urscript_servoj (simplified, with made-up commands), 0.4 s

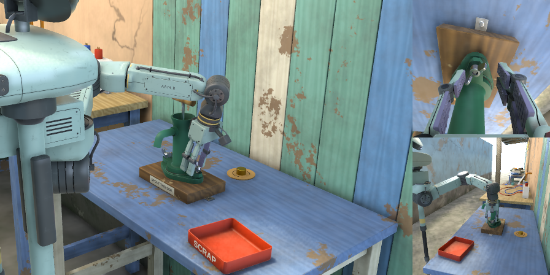R joints -59 109 91 105 -99 -97 -145, 699 112 94, -5 27 -96, -98 -17 0, 53. Torso joints 602. Base. Camera -288 -1020 727, 63 70 -34, 75 -66 4
servoj([-1.0306, 1.8976, 1.5890, 1.8293, -1.7224, -1.6995, -2.5230])
rq_move(142)
set_torso([0.602])
set_base([0.000, 0.000, 0.0000])

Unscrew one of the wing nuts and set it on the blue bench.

servoj([-1.0537, 1.8728, 1.5623, 1.8311, -1.7114, -1.6667, -2.3839])
rq_move(161)
set_base([0.000, 0.000, -0.0002])
